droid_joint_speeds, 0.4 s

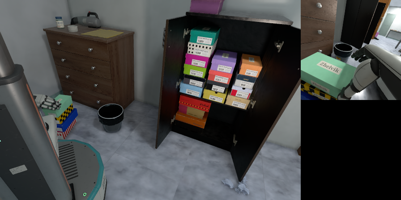R joints -17 70 74 -77 92 148, 654 -45 353, 21 -42 -88, -52 -81 26, 136, tips 21 -18 174, 30 151 176, 6 151 177, -18 151 172, -40 149 145. Torso joints 176. Base. Camera -776 -241 1227, 73 -40 -55, -46 -89 4

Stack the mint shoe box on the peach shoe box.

[0.00, 0.06, -0.04, 0.00, -0.01, 0.02, 0.00, 0.000, 0.000, 0.000, 0.000, 0.000, 0.000, 0.000, 0.000, 0.000, 0.000, 0.000, 0.000, 0.000, 0.000, 0.000, 0.000, 0.000, 0.000, 0.000]
